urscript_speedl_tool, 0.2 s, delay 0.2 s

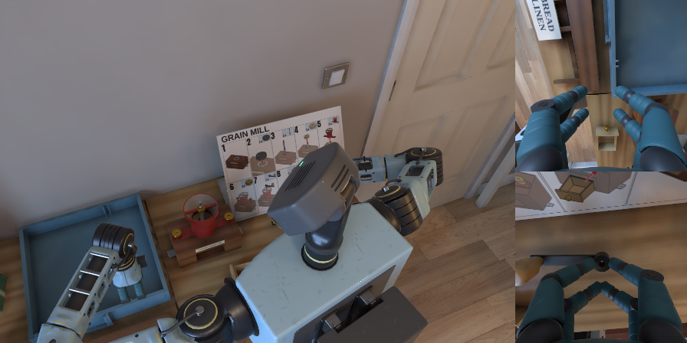R 169 1233 824, 0 100 1, 96 0 26, 14, tips 19 -14 128, 19 17 130, -19 5 126, -19 -5 126. L -289 1065 505, 0 100 0, -29 0 96, 36, tips 19 27 131, 19 -26 131, -19 -26 131, -19 26 131. Base. Camera 1274, 1 77 64, 100 -2 0

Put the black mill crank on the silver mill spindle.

speedl(in_tool([0.045, -0.098, -0.113, 0.00, 0.00, -1.24]), a=5) # right
rq_move(255) # right
set_thumb([0.000, 0.000, 0.000]) # right
set_index([0.000, 0.000, 0.000]) # right
set_middle([0.000, 0.000, 0.000]) # right
set_ring([0.000, 0.000, 0.000]) # right
speedl(in_tool([0.000, 0.000, 0.000, 0.00, 0.00, 0.00]), a=5) # left
rq_move(171) # left
set_thumb([0.000, 0.000, 0.000]) # left
set_index([0.000, 0.000, 0.000]) # left
set_middle([0.000, 0.000, 0.000]) # left
set_ring([0.000, 0.000, 0.000]) # left
set_base([0.000, 0.000, 0.00])
